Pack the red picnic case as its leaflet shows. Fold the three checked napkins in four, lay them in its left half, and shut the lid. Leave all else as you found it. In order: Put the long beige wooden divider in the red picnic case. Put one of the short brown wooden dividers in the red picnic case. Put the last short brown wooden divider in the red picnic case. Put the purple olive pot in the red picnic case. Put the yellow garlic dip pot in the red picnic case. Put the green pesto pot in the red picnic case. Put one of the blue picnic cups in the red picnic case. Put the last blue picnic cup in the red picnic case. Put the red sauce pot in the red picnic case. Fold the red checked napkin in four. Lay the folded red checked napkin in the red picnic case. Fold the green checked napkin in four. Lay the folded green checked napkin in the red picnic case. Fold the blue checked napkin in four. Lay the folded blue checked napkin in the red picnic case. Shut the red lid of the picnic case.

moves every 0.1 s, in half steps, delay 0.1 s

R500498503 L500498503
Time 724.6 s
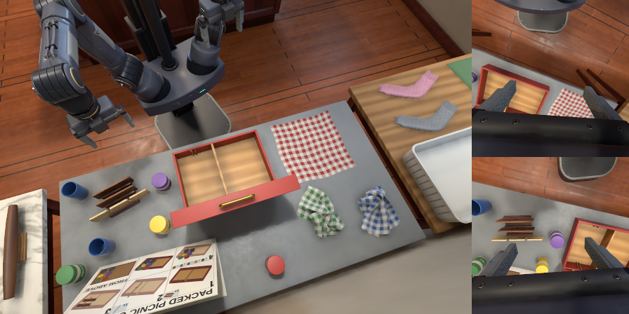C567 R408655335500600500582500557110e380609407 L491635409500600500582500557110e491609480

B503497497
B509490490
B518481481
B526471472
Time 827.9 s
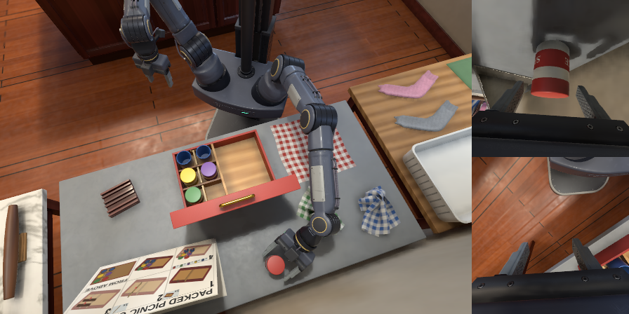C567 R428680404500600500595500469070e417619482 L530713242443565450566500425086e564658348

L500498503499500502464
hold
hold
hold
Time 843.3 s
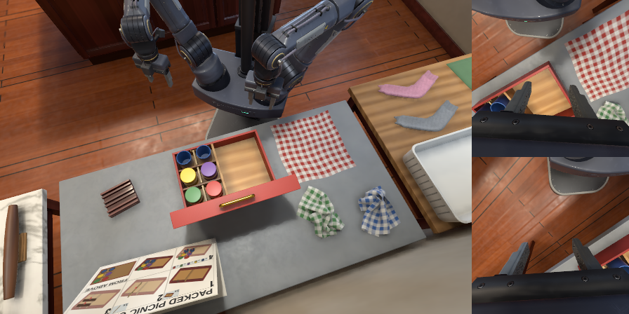C567 R428680404500600500595500469070e417619482 L522673372500600500595500469060e584611420

B500501502
B499505511
B497511524
B496516537
B494521549
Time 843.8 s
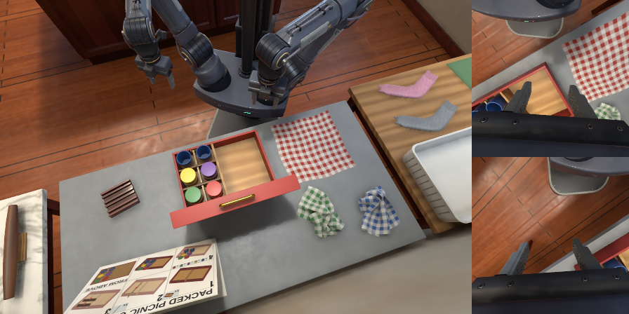C567 R434680400500600500597500474070e420619475 L529673373500600500597500474060e590611425

B493526560
B491529567
B491531573
B490533576
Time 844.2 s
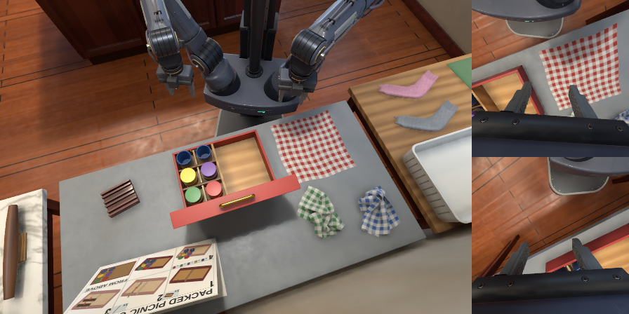C567 R457680387500600500600500492070e431619457 L555673378500600500600500492060e607611441

L502498501 B490533575
B491531573
B492528568
B492526562
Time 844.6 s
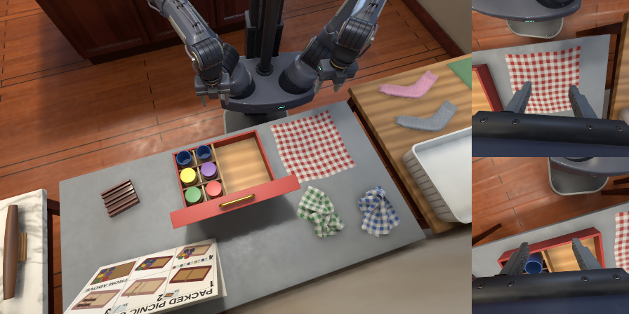C567 R488680377500600500599500514070e446619441 L586673390500600500599500514060e622611463

B493523552
B495518540
B497511526
B499506514
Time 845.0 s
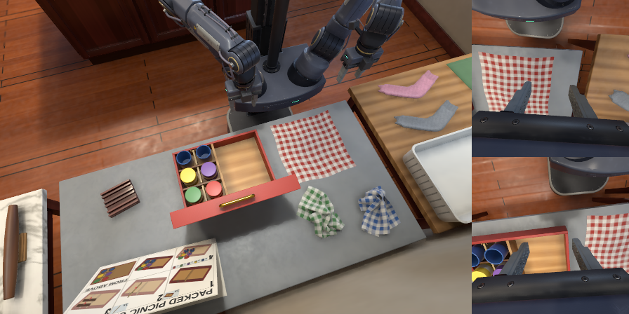C567 R509680375500600500596500528070e457619433 L604673402500600500596500528060e628611477

hold
hold
hold
hold
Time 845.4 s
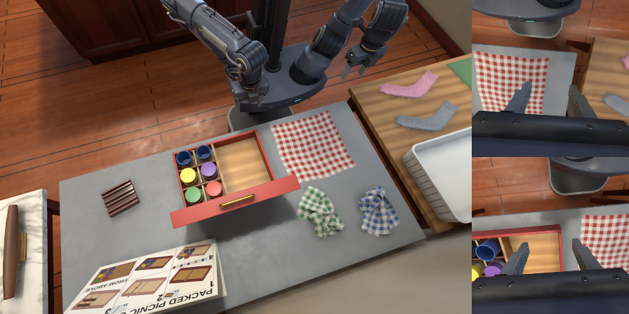C567 R511680375500600500596500529070e457619432 L605673403500600500595500530060e629611478

R508506503 L499508502
R516514505500500500464 L497518500500500500474
R527524508 L496534499
R538532510 L492548497
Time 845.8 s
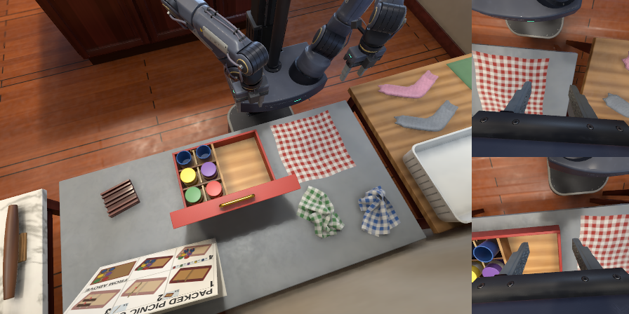C567 R513682375500600500596500529070e459618432 L605675403500600500596500530060e628611477

R549544513 L489560494
R556550513 L489568494
R557552515 L488572496
R559554516 L488572496
